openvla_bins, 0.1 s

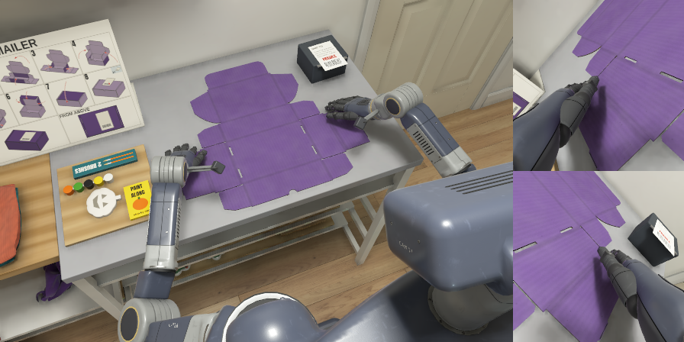R 274 -115 1176, 4 57 82, -57 -66 49, 29, tips 56 104 75, 27 143 97, 5 153 102, -18 145 98, -40 123 85. L -174 26 1092, 2 57 82, 9 82 -57, 28, tips 55 -104 75, 26 -140 101, 4 -153 102, -18 -145 98, -40 -123 85. Base. Camera 1715, -2 -56 -83

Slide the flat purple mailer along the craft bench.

130 133 125 128 128 128 79 128 128 128 128 128 128 128 128 128 128 128 128 128 128 128 130 133 126 128 128 128 74 128 128 128 128 128 128 128 128 128 128 128 128 128 128 128 128 128 128
